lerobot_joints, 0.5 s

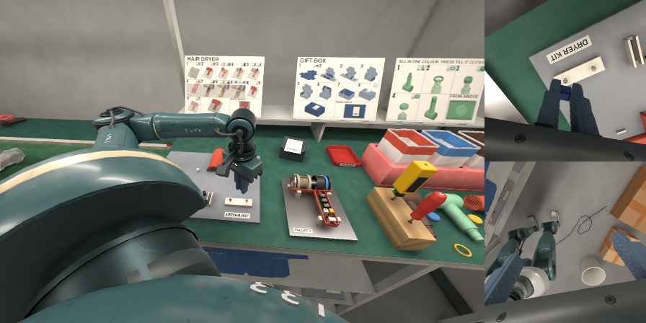R joints 5 119 30 122 -47 100 -138, 280 -307 374, 0 0 -100, 0 -100 0, 110. L joints 58 80 -57 132 -93 95 54, 318 312 144, -1 0 -100, -6 100 0, 13. Torso joints 502. Base. Head 47 39. Camera 87 63 521, 53 57 -63, 73 -68 0
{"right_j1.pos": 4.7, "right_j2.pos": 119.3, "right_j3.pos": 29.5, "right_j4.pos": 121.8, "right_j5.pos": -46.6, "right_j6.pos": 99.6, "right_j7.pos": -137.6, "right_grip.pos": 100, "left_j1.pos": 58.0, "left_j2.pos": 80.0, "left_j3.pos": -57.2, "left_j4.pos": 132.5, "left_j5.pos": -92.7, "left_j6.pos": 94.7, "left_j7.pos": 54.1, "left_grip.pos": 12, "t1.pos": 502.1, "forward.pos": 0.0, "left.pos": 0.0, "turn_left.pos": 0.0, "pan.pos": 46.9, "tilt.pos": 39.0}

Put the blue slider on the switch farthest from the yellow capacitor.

{"right_j1.pos": 4.8, "right_j2.pos": 119.4, "right_j3.pos": 29.6, "right_j4.pos": 121.7, "right_j5.pos": -46.5, "right_j6.pos": 99.7, "right_j7.pos": -137.6, "right_grip.pos": 100, "left_j1.pos": 67.8, "left_j2.pos": 53.6, "left_j3.pos": -63.5, "left_j4.pos": 113.2, "left_j5.pos": -98.9, "left_j6.pos": 102.7, "left_j7.pos": 35.8, "left_grip.pos": 0, "t1.pos": 501.2, "forward.pos": 0.0, "left.pos": 0.0, "turn_left.pos": 0.0, "pan.pos": 46.9, "tilt.pos": 39.0}
